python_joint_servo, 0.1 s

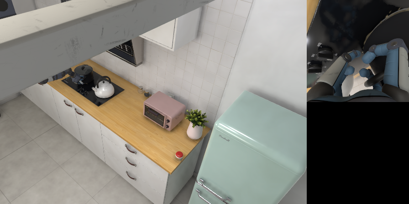R joints 1 20 73 -3 -64 2, 532 3 50, 47 2 -88, 88 0 47, 7, tips 0 0 147, 23 0 108, -5 22 104, -23 0 108. Torso joints 534. Base. Camera -559 -1947 1680, 58 48 -66, 67 -74 6
arm.servo_j([0.011, 0.343, 1.275, -0.053, -1.124, 0.036])
arm.gripper.move(0.007)
arm.move_thumb(0.000, 0.000, 0.147)
arm.move_index(0.023, 0.000, 0.108)
arm.move_middle(-0.005, 0.022, 0.104)
arm.move_ring(-0.023, 0.000, 0.108)
torso.move(0.534)
base.move(0.000, 0.000, 0.000)

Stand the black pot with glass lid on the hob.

arm.servo_j([0.029, 0.438, 1.194, -0.120, -1.305, 0.097])
arm.move_thumb(0.000, -0.001, 0.147)
arm.move_index(0.023, 0.000, 0.109)
arm.move_middle(-0.002, 0.023, 0.107)
